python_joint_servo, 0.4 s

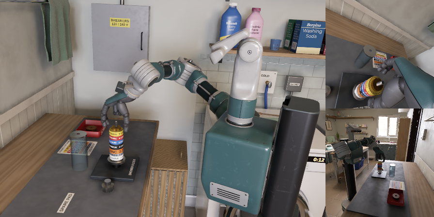R joints 112 27 -81 117 79 -99 91, 456 27 183, -1 1 -100, 100 -5 -1, 71, tips 15 4 124, 24 90 126, 6 91 125, -10 40 65, -21 40 57. Torso joints 593. Base. Camera -74 754 580, 41 -84 -34, -89 -45 5
arm.servo_j([1.947, 0.467, -1.416, 2.040, 1.375, -1.728, 1.589])
arm.gripper.move(0.071)
arm.move_thumb(0.015, 0.004, 0.124)
arm.move_index(0.024, 0.090, 0.126)
arm.move_middle(0.006, 0.091, 0.125)
arm.move_ring(-0.010, 0.040, 0.065)
arm.move_little(-0.021, 0.040, 0.057)
torso.move(0.593)
base.move(0.000, 0.000, 0.000)

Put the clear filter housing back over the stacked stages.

arm.servo_j([1.974, 0.457, -1.387, 1.992, 1.406, -1.741, 1.541])
arm.move_middle(0.006, 0.090, 0.125)
arm.move_little(-0.022, 0.040, 0.059)
